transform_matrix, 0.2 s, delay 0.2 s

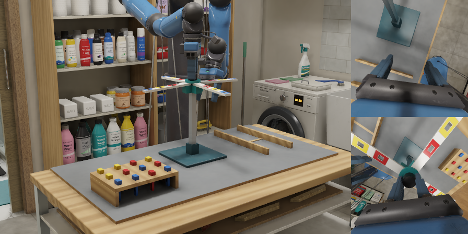R 615 169 324, 0 0 -100, 100 -2 0, 33. L 422 196 197, 36 -16 -92, -60 -80 -9, 84. Base. Camera 2285 417 612, -95 -18 -26, -18 98 0
right matrix: 0.017 1.000 0.000 0.615 1.000 -0.017 -0.001 0.169 -0.001 0.000 -1.000 0.324; gripper: 0.033
left matrix: 0.718 -0.597 0.357 0.422 -0.582 -0.797 -0.162 0.196 0.381 -0.092 -0.920 0.197; gripper: 0.084
base: 0.000 0.000 0.000

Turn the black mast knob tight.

right matrix: 0.654 0.756 0.004 0.615 0.756 -0.654 -0.005 0.169 -0.001 0.007 -1.000 0.325; gripper: 0.021
